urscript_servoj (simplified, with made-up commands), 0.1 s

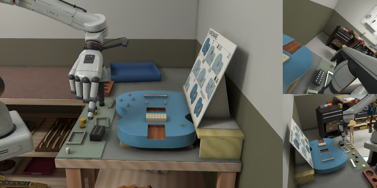R joints 25 -1 115 -65 94 88, 374 -295 124, 0 0 -100, -64 -77 0, 90, tips 22 -10 176, 21 140 179, 9 62 105, -14 57 94, -30 55 84. Torso joints 429. Base. Camera -5 -1145 512, 52 78 -35, 83 -56 0
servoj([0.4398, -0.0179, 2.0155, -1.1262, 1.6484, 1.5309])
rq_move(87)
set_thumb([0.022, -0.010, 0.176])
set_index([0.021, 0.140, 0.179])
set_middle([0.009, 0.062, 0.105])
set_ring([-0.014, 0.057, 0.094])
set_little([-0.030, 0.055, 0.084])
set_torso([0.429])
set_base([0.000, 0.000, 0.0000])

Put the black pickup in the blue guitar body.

servoj([0.4396, -0.0076, 2.0288, -1.1189, 1.6237, 1.5554])
rq_move(117)
set_thumb([0.022, 0.004, 0.177])
set_index([0.021, 0.132, 0.178])
set_ring([-0.015, 0.058, 0.094])
set_little([-0.030, 0.055, 0.085])
set_base([0.000, 0.000, -0.0001])
